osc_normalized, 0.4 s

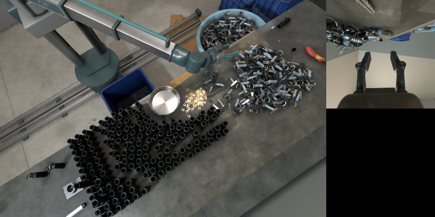R 859 695 832, 2 94 -35, -99 -4 -16, 52. Base. Camera 1170 218 1541, -32 7 -94, 52 85 -12

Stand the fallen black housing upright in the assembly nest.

[0.000, 0.000, 0.000, 0.000, 0.000, 0.000, -0.08, 0.000, 0.333, 0.000]
